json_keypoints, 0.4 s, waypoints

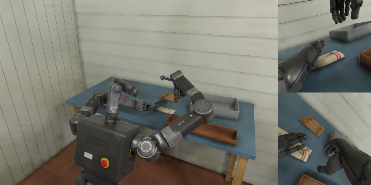R 634 -193 974, 0 -1 -100, 100 1 0, 57, tips 15 11 124, 21 83 125, 4 83 125, -12 83 122, -28 85 109. L 631 -96 838, 35 -50 -79, -90 7 -44, 30, tips 55 -104 74, 27 -143 97, 4 -153 102, -17 -145 98, -39 -123 86. Base. Camera -545 -520 1570, 80 43 -42, 47 -88 0
{"right": {"points": [634.2, -192.7, 1093.6, 595.8, -193.9, 973.5, 672.8, -192.8, 973.6], "thumb": [15.0, 10.6, 124.2], "index": [21.2, 82.6, 125.3], "middle": [3.9, 82.7, 125.4], "ring": [-12.3, 82.8, 121.9], "little": [-27.7, 85.1, 109.1]}, "left": {"points": [588.7, -35.7, 933.1, 608.4, -93.9, 827.1, 652.8, -97.3, 848.8], "thumb": [55.4, -103.7, 74.1], "index": [26.9, -143.3, 97.0], "middle": [4.2, -153.1, 101.9], "ring": [-17.3, -144.8, 98.1], "little": [-39.5, -122.7, 85.8]}, "base": [0.0, 0.0, 0.000]}

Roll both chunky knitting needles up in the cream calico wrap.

{"right": {"points": [634.2, -192.6, 1093.5, 595.8, -193.9, 973.5, 672.6, -192.8, 973.5], "index": [21.2, 83.0, 125.3], "middle": [4.0, 83.0, 125.4], "ring": [-12.3, 83.0, 122.0], "little": [-27.5, 84.5, 109.1]}, "left": {"points": [556.3, -39.9, 934.3, 571.7, -99.2, 828.2, 615.9, -105.7, 849.8], "thumb": [55.2, -103.5, 74.2], "index": [27.0, -143.4, 96.8], "middle": [4.4, -153.3, 102.4], "ring": [-18.3, -146.9, 96.1], "little": [-40.4, -124.8, 83.8]}}
